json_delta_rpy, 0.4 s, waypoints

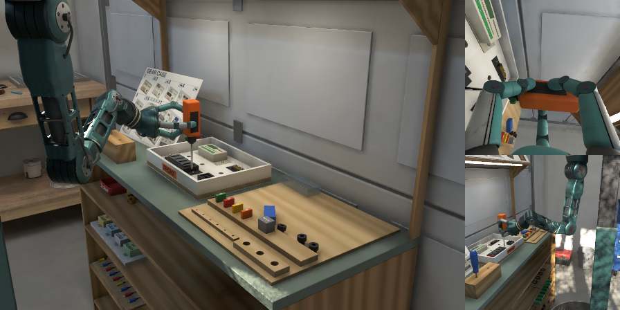R 508 171 1027, 95 -31 -6, -9 -44 89, 41, tips 0 -22 148, 17 10 148, -38 22 153. Base. Camera -148 -1057 1389, 52 79 -32, 83 -56 -1

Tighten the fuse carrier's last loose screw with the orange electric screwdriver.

{"arm": {"position": {"x": 2.2, "y": 65.3, "z": 23.6}, "rotation": {"roll": -0.3, "pitch": 0.3, "yaw": -4.7}, "grip": 0.18, "thumb": {"thumb_x": 0.0, "thumb_y": 4.5, "thumb_z": -1.8}, "index": {"index_x": -8.7, "index_y": -5.1, "index_z": -4.7}, "middle": {"middle_x": 31.5, "middle_y": -18.3, "middle_z": -12.2}}}
